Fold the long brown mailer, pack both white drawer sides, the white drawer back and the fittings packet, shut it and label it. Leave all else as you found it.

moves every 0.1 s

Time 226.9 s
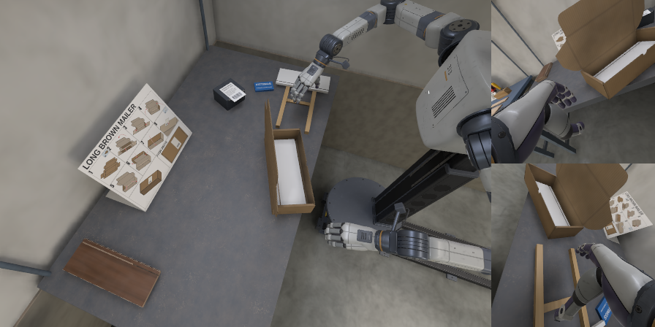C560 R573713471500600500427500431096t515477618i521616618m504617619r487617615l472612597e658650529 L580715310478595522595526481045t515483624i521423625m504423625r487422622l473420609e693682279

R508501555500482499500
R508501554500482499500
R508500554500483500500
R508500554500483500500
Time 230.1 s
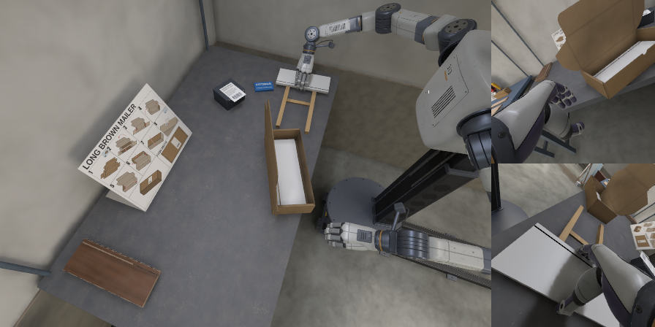C560 R581738518501600500474500403096t516485621i521612620m504611623r487611619l472605602e656659526 L579715310478595522595526481045t515483624i521423625m504423625r487422622l473420609e693682279

R499484500e502488505
R500480500t499528504i500485504e505489505
R500485500t498526504e505493503
Rt498524504i500486504e502497501
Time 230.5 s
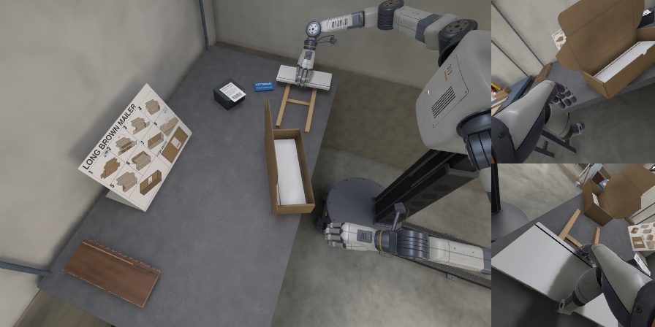C560 R581732518500600500474500404096t516486622i521612620m504611623r487611620l472605602e657656528 L580715310478595522595526481045t515483624i521423625m504423625r487422622l473420609e693682279

Rt498522504i500487504m500490501
R500499501
Rt497521503m500491501
Ri500488504
Rr501495502
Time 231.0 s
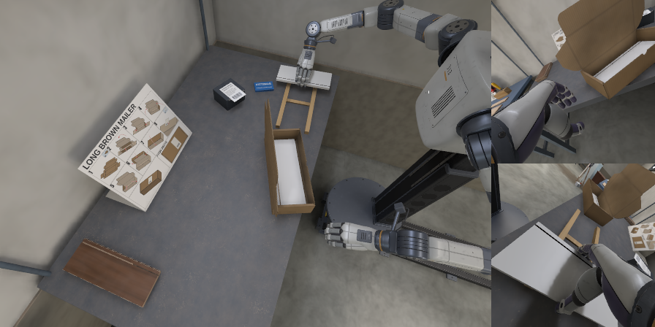C560 R581732519500600500474500404096t516486622i521613620m504611623r487611619l472605602e657656528 L580715310478595522595526481045t515483624i521423625m504423625r487422622l473420609e693682279

R501498500i500487504r501494502
hold
Rt496521504i500486505m501489502r501493502
hold
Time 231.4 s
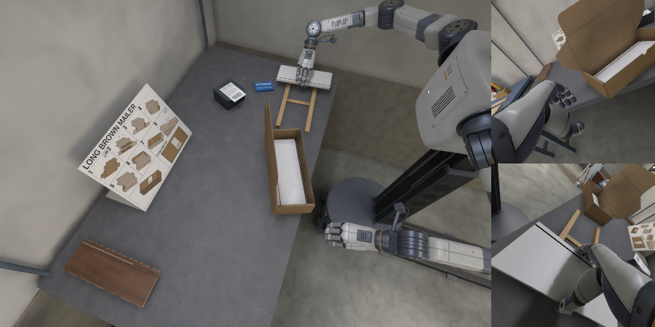C560 R581732519500600500474500404096t515486622i521613620m505611623r487611620l472605602e657655528 L579715310478595522595526481045t515483624i521423625m504423625r487422622l473420609e693682279

hold
R499479498500502501500
R499459495500505501500t499522504i500489503m500492501r500495501
R497456482500509501500
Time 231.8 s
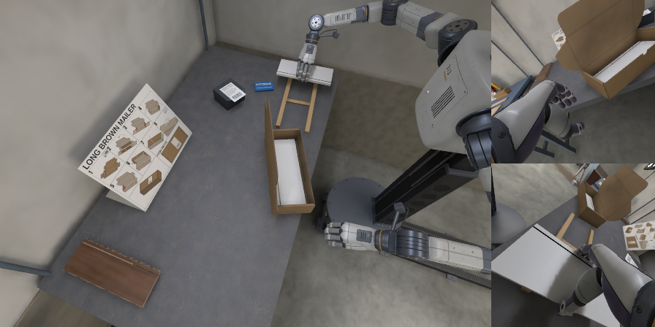C560 R581722517500600500469500405096t513484621i521611621m505610623r488610620l472605602e660652529 L579715310479595522595526481045t515483624i521423625m504423625r487422622l473420609e693682279

R494469467499513500500t500521504i500490503m500493501r500496501
R490482455499515501500
R489492452499516501500t499522504i500488504m500490502
R489497449499516501500e501496501
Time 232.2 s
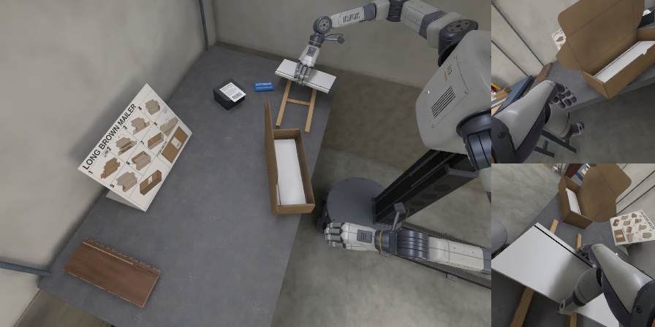C560 R576715499499600499449499414096t514485621i521612620m505611623r487611619l472605602e665649531 L579715310479595522595526481045t515483624i521423625m504423625r487422622l473420609e693682279

R490498449499516501500
R490497449499515502500
R490498448498515502500
R489498448498516501500t499520504i500487504
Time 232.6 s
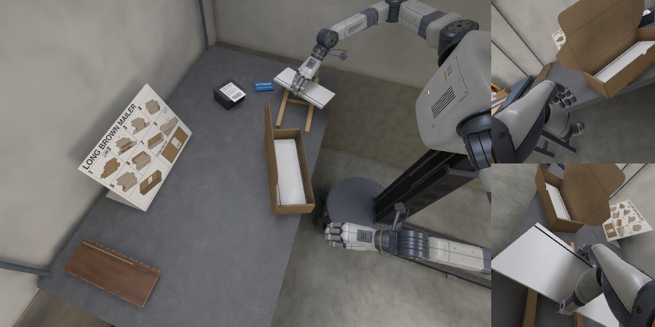C560 R572715477497600498432496427096t514485621i521612620m505611623r487611619l472605602e662649530 L580715310478595522595526481045t515483624i521423625m504423625r487422622l473420609e693682279

R489498449499516501500
R489497449499516501500
R489497449499516501500
R489498449499516501500
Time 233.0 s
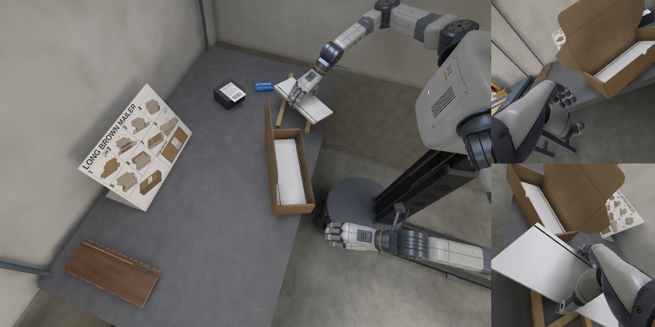C560 R567714456495600498417495445096t514485621i521611620m505611623r487611619l472605602e652653527 L580715310479595522595526481045t515483624i521423625m504423625r487422622l473420609e693682279

R489498448499516502500e466520479
R489498449499516501500e464521474
R489497449499516501500e463524469
R489498450500516501500e463525464
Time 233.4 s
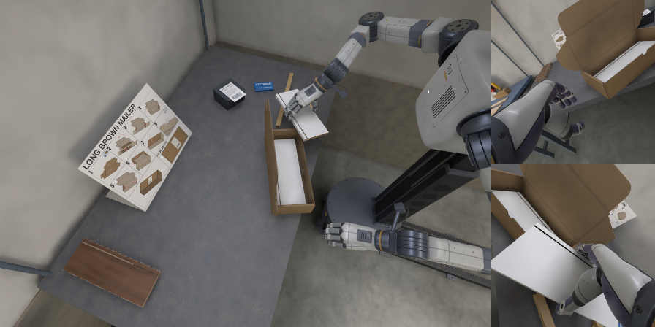C560 R563714435494600498406494465096t514485621i521611620m505611623r487611619l472605602e637663516 L579715310479595522595526481045t515483624i521423625m504423625r487422622l473420609e693682279

R489498449500516502500e462523459
R488498449499516502500e463520454
R487499450499515501500
R485499450500513501500
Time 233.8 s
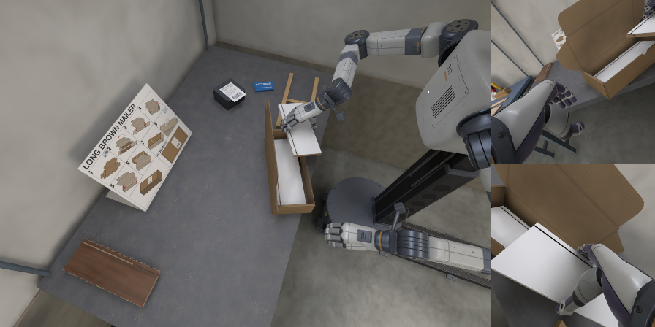C560 R557713414492600499401492487096t514485621i521611620m505611623r487611619l472605602e622672497 L579715310479595522595526481045t515483624i521423625m504423625r487422622l473420609e693682279

R483499450500510501500t500520504i499488504r500495502
R482499450500506500500e474504449
R482500452500502500500e477499452
R482505453e482500453
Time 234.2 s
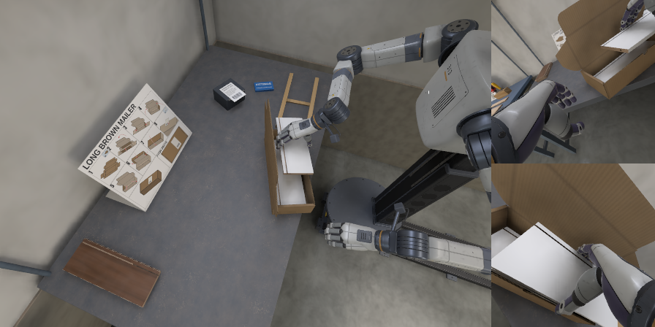C560 R549714394492600499400492494096t515485621i521612620m504610623r487611620l472605602e610674476 L579715310479595522595526481045t515483624i521423625m504423625r487422622l473420609e693682279

R484513456m500491501r500494502e488503455
R488525465e496507463
R492537476e502512473
R497539489500500497500
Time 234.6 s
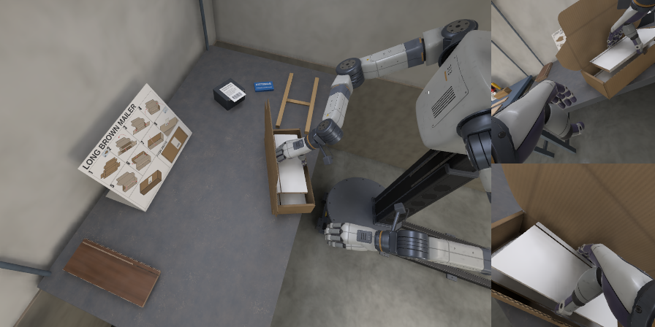C560 R545725380492600500400492494096t516485621i521612621m504610623r487610620l472605602e608677460 L579715310479595522595526481045t515483624i521423625m504423625r487422622l473420609e693682279

R500533497500500495500t497519504i501488504
R501523501500500495500
R500514502500499497500
R500508500500499498500
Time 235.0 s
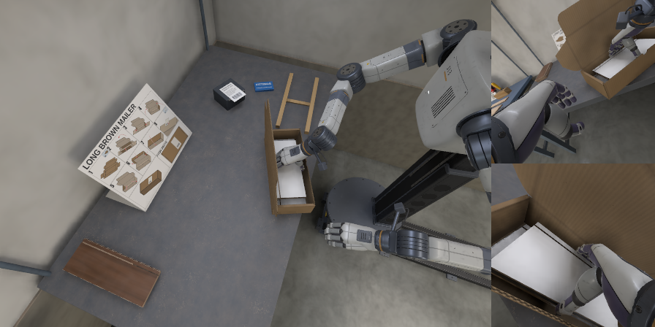C560 R545734380498600500400498494096t515484621i521611621m504610623r487610620l472605602e609680456 L579715310479595522595526481045t515483624i521423625m504423625r487422622l473420609e693682279

R500507501500500498500
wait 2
R500499500
hold
R500500500t498514503i500491503m500494501r500496501
Rt499505501i500497501m500498500r500499500
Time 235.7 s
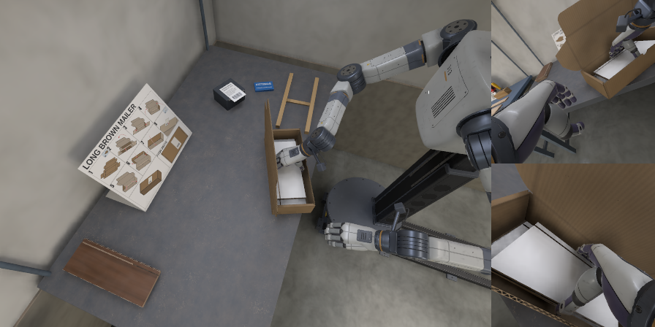C560 R545736380500600500400500494096t515484621i521611621m504610623r487610620l472605602e610681456 L579715310478595522595526481045t515483624i521423625m504423625r487422622l473420609e693682279

Rt500499499i500501499m500501499r500501499l500501499
Rt500497499i500502499m500502499r500502499l500502498
Rt500498499m500502499
Rl500502499
